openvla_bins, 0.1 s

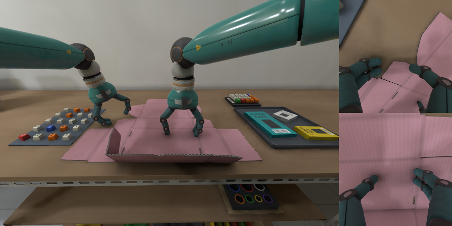R 40 59 429, 1 88 47, 100 -1 0, 77, tips 0 -47 145, 12 47 146, -12 47 146. L -205 19 510, 23 78 58, 79 -50 36, 54, tips 0 36 135, 12 -35 135, -12 -35 135. Base. Head 0 28. Camera 272, 0 -88 -47

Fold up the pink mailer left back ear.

128 128 128 128 128 128 178 128 128 128 128 128 128 128 128 128 128 129 129 128 128 128 110 128 128 128 128 128 128 128 128 128 128 128 128 128 128
